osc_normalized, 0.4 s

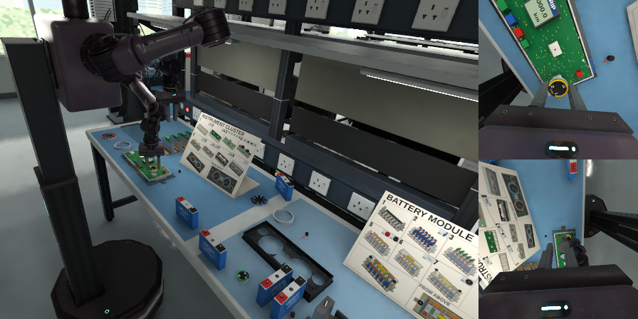R 324 -98 341, -1 0 -100, -100 1 1, 20. L 273 2 70, 0 0 -100, 86 -51 0, 39. Base. Camera -199 -1078 764, 61 63 -48, 75 -65 9

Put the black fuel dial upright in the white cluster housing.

[0.001, 0.001, 0.003, 0.000, 0.000, 0.000, 0.63, 0.005, -0.004, -0.028, -0.012, 0.014, 0.000, 0.47, 0.000, 0.000, 0.000]
